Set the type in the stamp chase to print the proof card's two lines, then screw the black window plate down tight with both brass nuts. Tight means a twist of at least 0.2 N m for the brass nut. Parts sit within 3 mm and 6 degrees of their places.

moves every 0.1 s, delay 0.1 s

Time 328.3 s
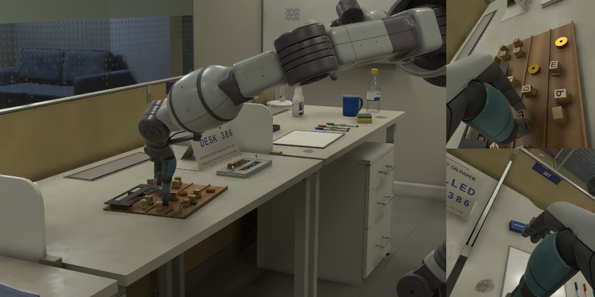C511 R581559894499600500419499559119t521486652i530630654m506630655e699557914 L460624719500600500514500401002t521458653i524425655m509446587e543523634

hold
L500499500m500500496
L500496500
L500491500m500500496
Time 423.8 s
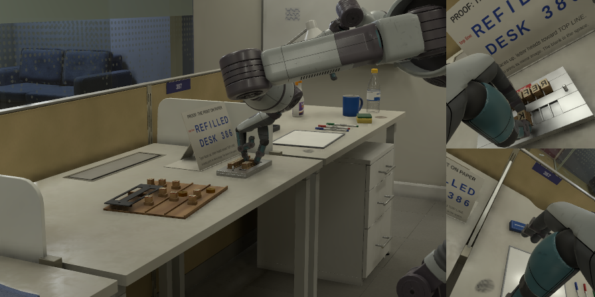C511 R581559894499600500419499559119t521486652i530630654m506630655e699557914 L522623826499600498594500466006t522461653i524426655m509444579e512541711

Li500499500
Lt500502500
Lt500504500i499496500
hold
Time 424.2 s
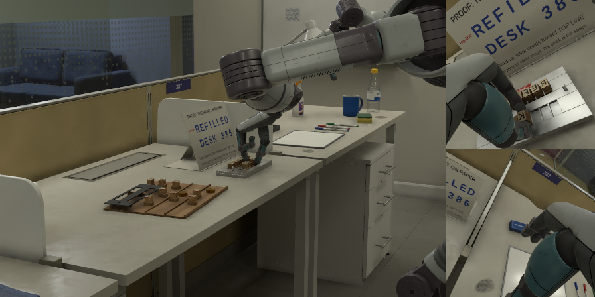C511 R581559894499600500419499559119t521486652i530630654m506630655e699557914 L522623826499600498594500466008t522463653i524424655m509444579e512541711

Lt500501500i499496500m500500502
Lt500499500m500500505
Lm500501505
L501500499m500503506
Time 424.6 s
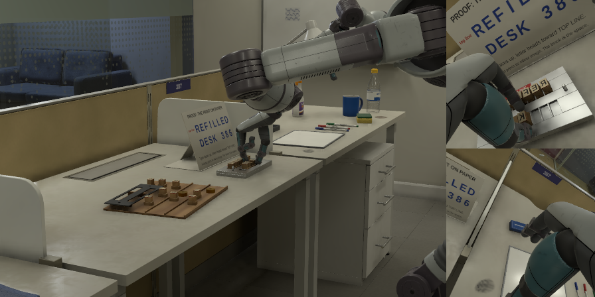C511 R581559894499600500419499559119t521486652i530630654m506630655e699557914 L522623826499600498594500466012t522465653i523421655m509445582e512541711

Lm500502505
Lm500501504
Lm500500503
Lm500500503
